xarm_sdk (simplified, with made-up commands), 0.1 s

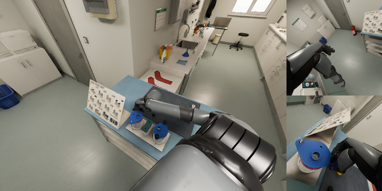R 523 -343 167, 0 -1 -100, 97 25 0, 32, tips 17 22 123, 26 71 125, 6 71 125, -13 40 66. L 370 481 601, 0 0 -100, -100 0 0, 96, tips 17 13 122, 29 -106 123, 6 -107 125, -18 -107 121. Base. Head -38 45. Camera 113 -50 826, 56 -44 -71, -62 -79 0
right.set_servo_cartesian([523.1, -342.6, 167.3, -179.8, 0.7, 104.7])
right.set_gripper_position(285)
right.move_thumb(16.6, 22.4, 123.2)
right.move_index(25.7, 71.3, 125.0)
right.move_middle(5.6, 70.9, 124.6)
right.move_ring(-13.1, 40.3, 65.7)
left.set_servo_cartesian([370.1, 481.2, 601.5, -180.0, 0.0, -90.0])
left.set_gripper_position(850)
left.move_thumb(16.9, 12.7, 121.9)
left.move_index(29.1, -106.0, 123.5)
left.move_middle(5.6, -106.9, 124.6)
left.move_ring(-18.0, -107.0, 121.0)
base.move(0.0, 0.0, 0.0)
head.move(-38.1, 45.0)

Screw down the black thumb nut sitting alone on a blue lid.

right.set_servo_cartesian([524.3, -346.0, 168.2, -179.6, 0.3, 125.7])
right.move_thumb(16.7, 22.3, 123.2)
right.move_index(25.4, 71.2, 125.0)
right.move_middle(5.6, 70.8, 124.6)
right.move_ring(-13.3, 40.0, 66.5)
left.set_servo_cartesian([371.0, 481.4, 601.3, -180.0, 0.0, -90.0])
base.move(-0.1, 0.0, 0.0)
head.move(-38.0, 45.0)
